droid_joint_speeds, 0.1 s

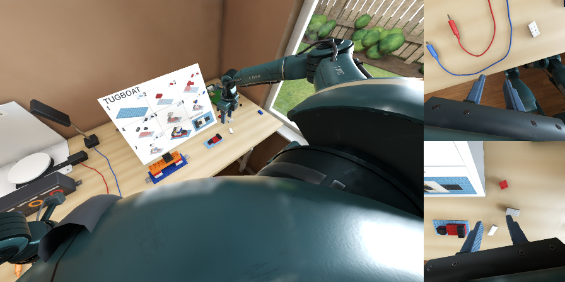R joints 83 63 -111 84 -90 64 6, 460 -422 838, -1 0 -100, 24 -97 0, 47. L joints 94 58 -125 133 70 -65 -133, 298 218 870, -1 -1 -100, -52 -85 1, 38. Torso joints 430. Base. Head -37 54. Camera 88 -45 1349, 47 -36 -80, -61 -79 0

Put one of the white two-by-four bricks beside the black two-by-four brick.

[-0.14, -0.07, 0.05, -0.46, 0.11, -0.10, 0.74, 0.57, 0.00, 0.00, 0.00, 0.00, 0.00, 0.00, 0.00, 0.66, 0.000, 0.000, 0.000, 0.00, 0.00, 0.00]
